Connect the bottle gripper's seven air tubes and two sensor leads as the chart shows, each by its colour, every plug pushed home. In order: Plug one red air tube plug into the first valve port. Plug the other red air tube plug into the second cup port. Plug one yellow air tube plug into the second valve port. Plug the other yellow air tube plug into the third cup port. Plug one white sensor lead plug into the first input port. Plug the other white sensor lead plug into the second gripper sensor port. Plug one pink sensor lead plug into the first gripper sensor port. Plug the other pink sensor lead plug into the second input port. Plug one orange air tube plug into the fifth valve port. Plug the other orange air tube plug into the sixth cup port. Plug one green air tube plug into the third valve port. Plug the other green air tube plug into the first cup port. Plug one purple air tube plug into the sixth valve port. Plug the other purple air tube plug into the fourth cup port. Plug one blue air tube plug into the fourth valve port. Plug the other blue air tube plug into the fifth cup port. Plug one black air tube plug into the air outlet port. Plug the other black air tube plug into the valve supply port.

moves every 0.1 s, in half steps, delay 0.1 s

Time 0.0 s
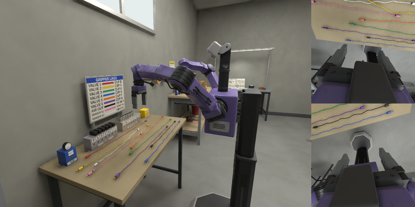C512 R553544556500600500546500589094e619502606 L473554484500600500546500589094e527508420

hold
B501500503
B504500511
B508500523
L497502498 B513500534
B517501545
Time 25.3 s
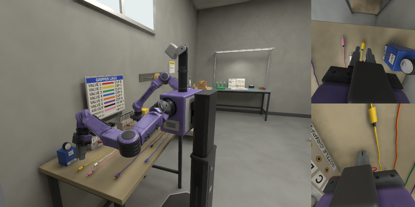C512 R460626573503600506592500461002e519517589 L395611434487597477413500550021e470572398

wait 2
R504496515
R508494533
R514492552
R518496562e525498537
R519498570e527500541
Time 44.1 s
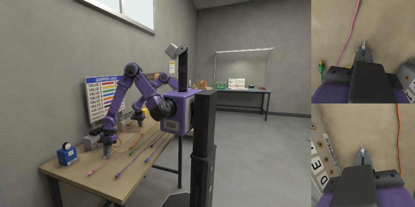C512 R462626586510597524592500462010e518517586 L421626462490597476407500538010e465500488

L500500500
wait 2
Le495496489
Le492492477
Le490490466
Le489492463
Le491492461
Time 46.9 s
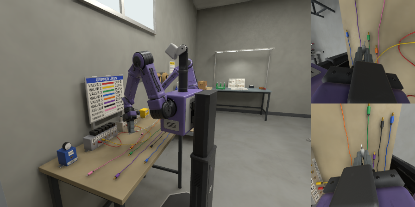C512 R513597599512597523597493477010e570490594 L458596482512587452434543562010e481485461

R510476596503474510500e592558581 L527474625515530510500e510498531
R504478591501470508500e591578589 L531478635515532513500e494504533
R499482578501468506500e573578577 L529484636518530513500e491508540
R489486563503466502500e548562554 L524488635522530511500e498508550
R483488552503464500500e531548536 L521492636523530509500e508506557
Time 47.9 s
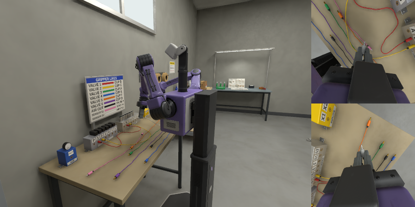C512 R510590629494597525597500523010e594513617 L468589538480596478463513592010e484488481

R479492539502462501500e512562531 L525494641525530506500e507524559
R481492540500464500500e509556526 L527494642525530506500e488532558
R481494540500464500500e502548521 L527496642527530504500e481538558
R478500541500462500500 L524500642526530501500e483542559
R471512538502462501500 L517514638526532501500e488548562
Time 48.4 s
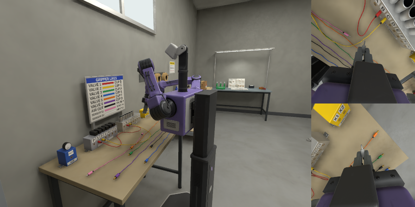C512 R506588638487597522586500550010e596526624 L474588569473596500484495599010e483494495

R462532537502462501500 L508534633526534501500e470562562
R453552535500462503500 L495558624526536501500e457574560
R445572532500464503500e449502513 L484578616526538499500
R440584529500464503500e441504514 L475590605524538497500
R440588526502466501500e432512516 L473594596522538496500
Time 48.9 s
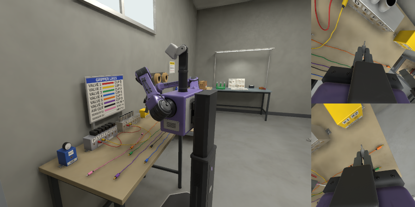C512 R497596646481597517568500573010e590530627 L475596597476594524509478597010e477508509

R441586524502464501500e435522515 L470590587522538496500
R445582522500464503500 L471582575523536495500
R450570518500466503500 L470568560521532495500
R457548516500476503500 L471546541515522496500
R469526510 L475526524
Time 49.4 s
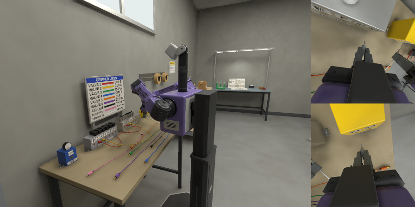C512 R486613651477597512548500588010e575533630 L469613614487590542531464588010e467528517

R482508504500496503500 L485510511
R494502501
hold
R500500500
hold
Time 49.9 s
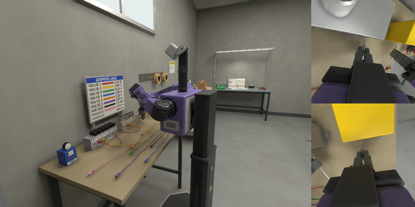C512 R481618653475596511541500591010e571535630 L465618619491588547537459583010e465534517

R494500501 L496502502
R488502504502500504500 L488502506500500503500
R480502508504500505500 L480502510502498504500
R476502510 L476502513
R473500510502500504500 L476502513502498504500
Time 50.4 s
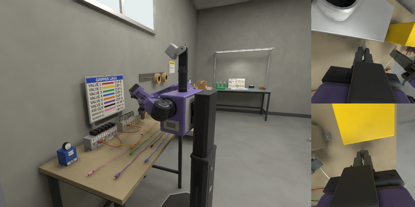C512 R479618654474596512541500591010e570535630 L463618620490588547537460583010e465535518

R474500509502500504500 L476502510502498504500
R475502511503500507500 L474502513503498507500
R471500514 L470500515
R471500514499500502500 L470500515502500501500
R472498515497500493500 L470498515499504494500
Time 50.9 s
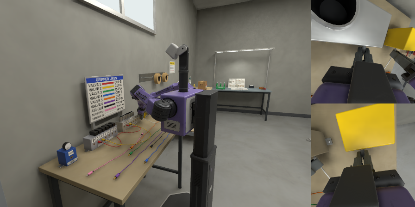C512 R476618655472595513541500591010e566536630 L461618621488587547537460584010e466537519

R476498513497500490500 L471496514499504492500
R483502510500500497500 L471498514501502498500
R487502508 L477500511504498505500
R495502504 L494500505504498505500
R500502500 L499500502
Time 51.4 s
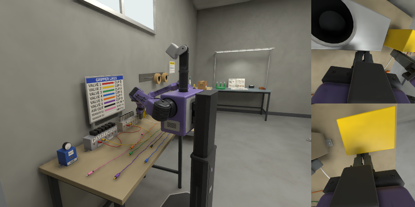C512 R474618656476597511541500591010e562536629 L459618622492589546538460584010e464541518

R503500500 L503500500502500501500
R504500498e512504504
R502500497500500500500e508506503 L501500498
R504500498 L503500500
hold
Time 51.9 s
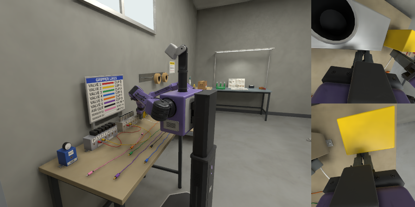C512 R474618656475596512541500591010e564535630 L459618622491588547537459583010e464538518

hold
R501498498500500500500 B500500500
hold
hold
hold
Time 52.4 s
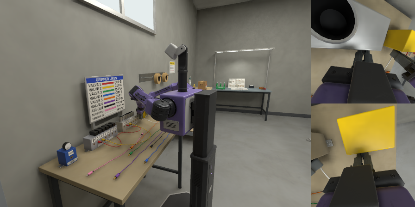C512 R474618656475596512541500591010e564536630 L459618622491588547537460583010e464538518

R501498498500500500510 L503500500500500500510
R501498498500500500509
hold
R500500500
R500498500 L500494500
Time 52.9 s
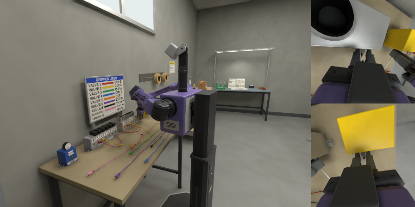C512 R475618656475596512541500591019e565535630 L460618622491588547537460583020e465538518

R507488497498502499500 L508478499498498499500
R516474492498506499500 L513460492497492500500
R524460480498514499500 L507452463494484501500
R530456465498520499500 L491456430493478503500
R531466443500526497500 L470472400493474503500e490410449
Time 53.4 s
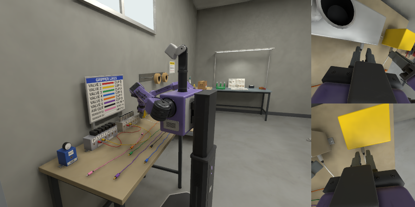C512 R477613654476596512546500589019e567533630 L461612619488589544533462586020e466532517

R528482426500530497500 L457488381492472501500
R525494417498532496500e513470489 L450498374490472500500
R525498417498534496500e506470487 L447500371490472500500
R528500416498534496500e502470487 L448500372490472500500
R528498416497534498500 L448498372490472500500
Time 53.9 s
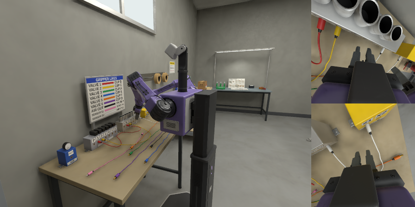C512 R483610638481597516565500576019e572526627 L452609593478591536515467593020e465514505

R527498414497534498500 L450498371490472500500
R526498415497534498500 L448500370488472499500e502454442
R525500417497534498500 L450500371488472499500e499460440
R524500421497532498500 L451500376488472499500e497468442
R520500433497528498500 L457500391491476499500e500474448
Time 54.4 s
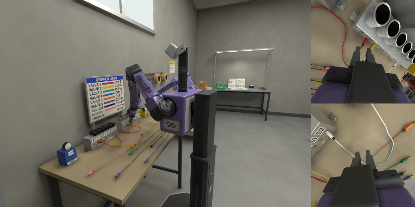C512 R489609619487597519583500556019e570518623 L441609565472593524495473596020e465502492

R517498448497520498500 L467502412493480500500e499480460
R511498471498512499500 L481502447e499488477
Le499496492
R501502498
L500500500
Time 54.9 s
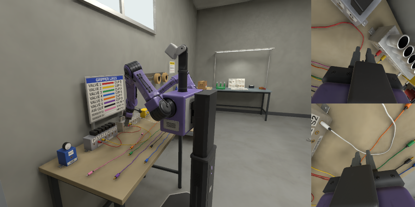C512 R492609611490598519589500546019e567513620 L435609551470594518484477596020e465498484

hold
hold
hold
hold
L498498499
hold
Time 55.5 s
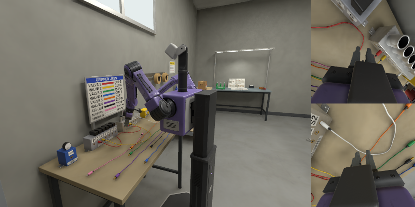C512 R492609611490598519589500546019e567513620 L435609551470594518484477596020e465498484

hold
L501500498
hold
hold
B497500506
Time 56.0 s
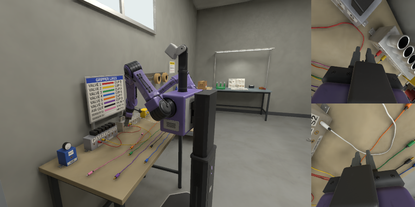C512 R492609611490598519589500546019e567513620 L435609551470594518484477596020e465498483

B490500519
B481499538
R502496494 L502498494 B473499555
R500496493 L501496491 B468498564
B467498565
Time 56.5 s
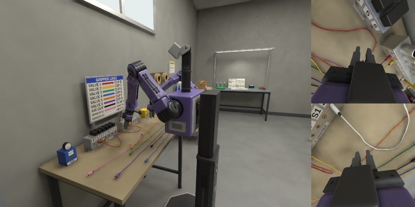C512 R486610598488598518583500556019e561513617 L437609532468594514473477594020e473498472

B470498560
B476499547
R499502504 L499502504 B484499530
R499502504
R499502504 L498502506
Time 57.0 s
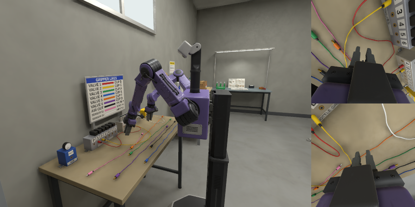C512 R482609579485598516572500570019e551513609 L444609504466594509457477587020e492497450

hold
hold
hold
hold
hold
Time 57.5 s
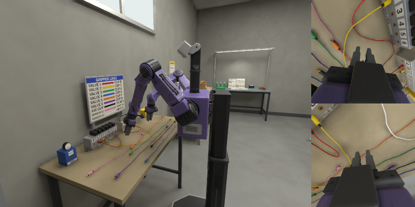C512 R482609580485598516572500569019e551513609 L444609506466594508458477588020e492498450

hold
R500502493500506500500 L491502481498496499500
R503500482498512499500 L483500458497490498500
R504500466498520499500 L470502425495482497500
R505500452498526499500 L460502401493474495500e493500455
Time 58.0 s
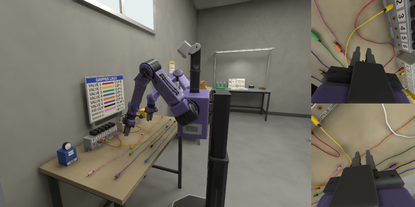C512 R482610578486598516575500566019e550512608 L442609502467594506454478586020e492497449

R505502445498532499500 L456504385493470495500e490502449
R506504440497534498500 L453504380492470494500e489504446
R506504440497536498500 L454504379492470494500e490506449
R507504441497536498500 L453504380492470494500e490510449
R507502441497536498500 L454502381492468494500e489512450
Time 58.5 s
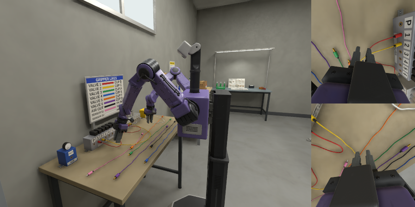C512 R483610566491598517589500546019e542507598 L432610476471595494436485575020e490498438

R506502440496536499500 L454502381493468493500e488516452
R506502440496536499500 L455504380493470493500e486518454
R506504440496536499500 L455504380493470493500e485520455
R506504440496536499500 L454504381493470493500e484524457
R505504442496534499500e478486445 L454502381494468491500e483526461
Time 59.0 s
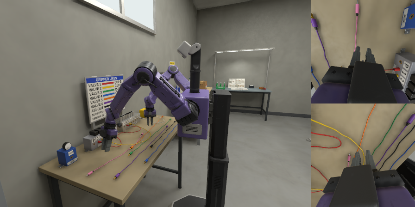C512 R485611552497599516598500519019e535503587 L422611450479596484419492559020e487501426

R506502447497530500500e485480438 L455502387494470491500e484530464
R504502456497526500500e492478435 L461502396496474492500e483528468
R502500470497518500500e496482448 L469502419496480495500e487524476
R501500481497512500500e499488463 L479500443497486498500e490516486
R501500491 L488500469498490499500
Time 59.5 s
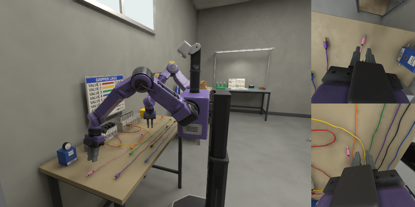C512 R485611542500599515600500499019e532499574 L413611427489597478409499541020e484508418

R502502497500504500500 L493498485
R501500498 L497500493
hold
hold
hold
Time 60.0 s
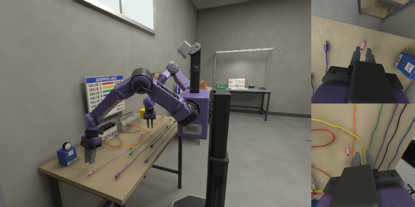C512 R485612541500599515600500496019e532498571 L412611424490597477408500538020e483509417

hold
hold
hold
hold
L500500503
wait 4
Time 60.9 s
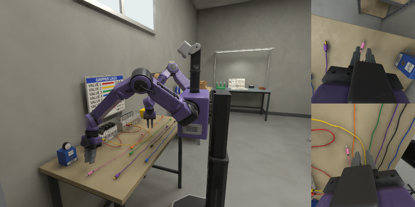C512 R485612541500599515600500496019e532498571 L412611424490597477408500538020e483509417

R501518498497496500494
R501538498496490499500
R501562498493486500500
R500572500493486500500e460536501
R500564500e465532497
R501546498e475524494
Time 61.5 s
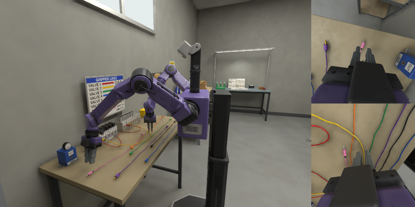C512 R485620541500599511600500503013e527502571 L412611424490597477408500538020e483509417

Re487512494
R501508498
hold
hold
hold
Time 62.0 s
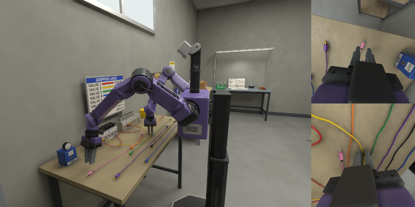C512 R486626541500599510600500504013e524505570 L412611424490597477408500538020e483509417

R500500500500500500487
hold
hold
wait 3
R496478502
R488452504
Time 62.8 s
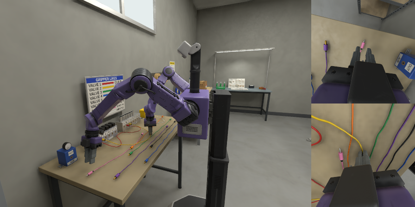C512 R486627541500599510600500504003e524505570 L412611424490597477408500538020e483509417

R475424504502502501500e534476524
R460414504502504501500e532478520
R430424505503514507500e512490504
R402444504503522510500e488504482
R377466503508530513500e463520462
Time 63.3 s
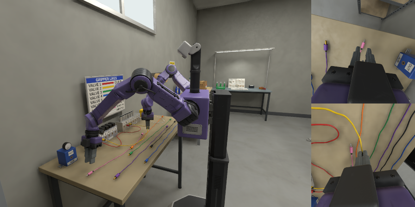C512 R479612542498599511600502502003e529501574 L412611425490597477408500538020e483509417

R366482502510534514500e452528436
R361490502510536517500e448536421
R363496503510536517500
R378514506508530516500
R393538512506522512500
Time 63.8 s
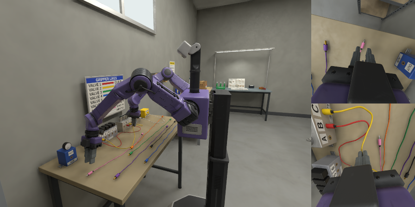C512 R450607542493598518597512477003e519508561 L412611424490597477408500538020e483509417

R418564518
R439578520e455584495
R461578517e465572507
R479568509500500503500e475558507
R491544506
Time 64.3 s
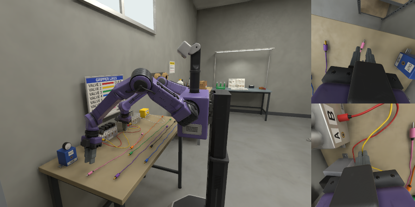C512 R433618545491597522593516468003e508526556 L412611424490597477408500538020e483509417

R499522502500500503517
hold
hold
hold
R500498500
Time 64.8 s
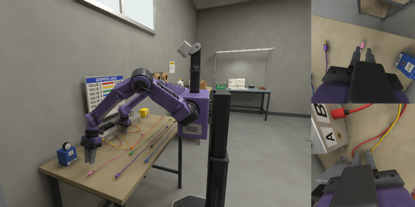C512 R431625546489597522593518468020e507530556 L412611424490597477408500538020e483509417

R503482500
R508462496
R516438494501500498500
R531426490
R560436489501498491500e533434512
R588458487502494487500
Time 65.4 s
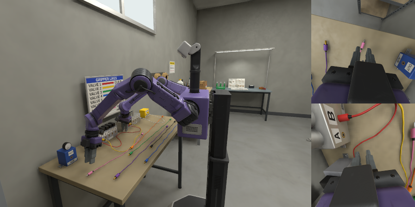C512 R434616545489597522593518468020e510523556 L412611424490597477408500538020e483509417

R611482486501492481500
R618496486502492480500
R616502485502492480500e534456507
R607504488504492481500
R582502492503494485500
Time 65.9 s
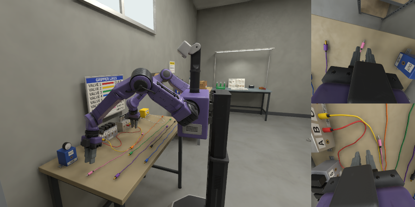C512 R456611542499597523596507473020e518509558 L412611424490597477408500538020e483509417

R555502495501496488500e517480490
R532502496500498493500e510488485
R518502498e507492483
hold
hold
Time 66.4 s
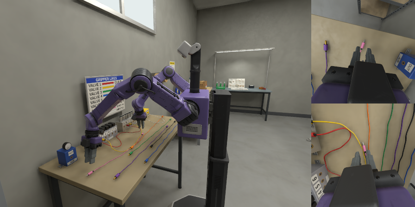C512 R468611541505597525597501476020e522504556 L412611424490597477408500538020e483509417

hold
R502514501496496499500 L500514500498508499500
R504532501492490501500 L500532500498514499500
R504556501486488502500 L501556498500520500500
R504570501486490502500 L500570500500520500500e479530495
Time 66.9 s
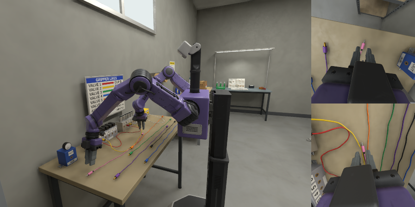C512 R469615541505597522598500480020e522505557 L412615424489597477410500543020e482510417

R503564500 L503566500500516500500e478530497
R503548500496496502500 L502552501e482524502
L500528500e490514503
R502510501 Le496506502
hold
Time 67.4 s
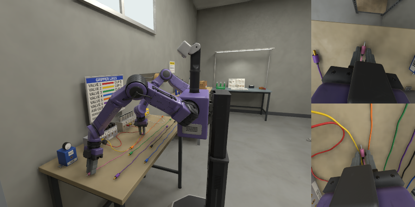C512 R469626541503598517599500484020e518510559 L412626424487597478414501551020e478516417

R500500500500500500496 L502498501500500500496
hold
R500500500500500500484 L500500500500500500484
hold
L500500500
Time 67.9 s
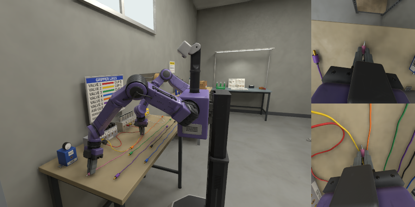C512 R469626541503598517599500484011e518510559 L412626424487597478414500551010e478516417

hold
hold
R505482496 L506482499
R510460493 L513460499
R520432492500498500500e536460516 L525430503500502500500e540454482
R528412498500496500500 L537412507500506500500e555444478
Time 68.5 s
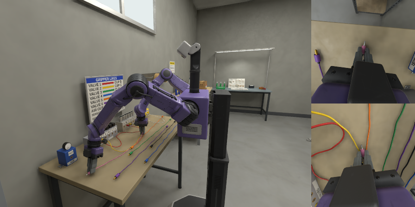C512 R470623540503598517599500484011e519508559 L413624424487597478414500551010e479514417

R537402509500492500500 L548400519500510500500e567438479
R543400523500490497500 L556400532500514500500e572438485
R543410543500484497500 L562410551498516499500e570442495
R542424562501478498500 L566424566500518497500e561450504
R538446581501472498500 L568444583500518497500e550458516
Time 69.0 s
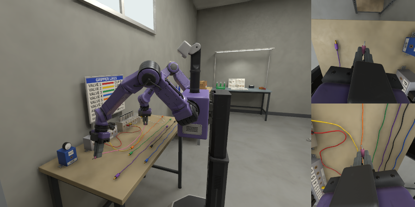C512 R478603543501599517599500490011e533496567 L423603429484597479418499557010e493501413

R534462593501470498500 L568460595500518497500e540464526
R533476602501468498500 L567472602500516497500e530470534
R531482605503466500500 L567478606501516498500e524474539
R529484607503466500500 L567482606501516498500e520476541
R529484607503466500500 L567484606501518498500e519478543
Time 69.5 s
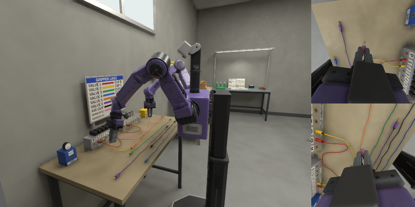C512 R485594563497598517599501513011e549493584 L438594449483597481426500567010e502493419

R529484607503466500500 L567484606501518498500e517482544
R529484607503466500500 L567484606501516498500e516484546
R529484607503466500500 L567482606501516498500e514486546
R529486604503466500500 L566484604501516498500e514488546
R527488590503470500500e571554558 L557486592501514498500e510492541
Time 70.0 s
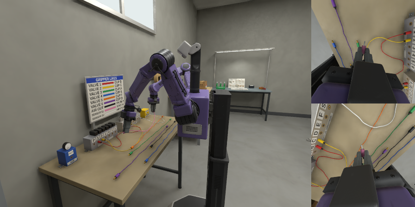C512 R491590586492598517592501538011e567500602 L452590473481597483435500576010e507488429

R521490571501476498500e558570561 L547490572501512498500
R513494544501486498500e536556546 L527494544
R504498522e514534525 L512498521
Re503508507
hold
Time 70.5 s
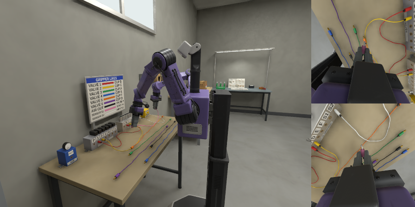C512 R496588600490598515585501553011e579512613 L461588487480597485441500581010e508487436

hold
hold
L502500501
hold
R500500500
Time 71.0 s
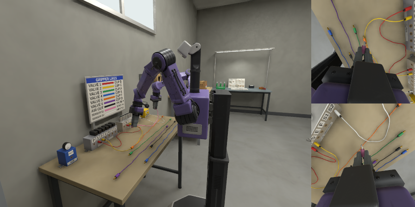C512 R495588600490598516585500553011e579512613 L461588487480597485441500581010e508487436

hold
R502500501
hold
hold
hold
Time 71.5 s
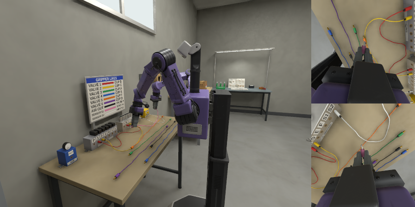C512 R496588600490598516585500553011e579512613 L461588487480597485441500581010e508487436

B501500495
B505500482
Re502506504 B511500464
R500502503 L499500504 B515499450
R501504506 B518499442
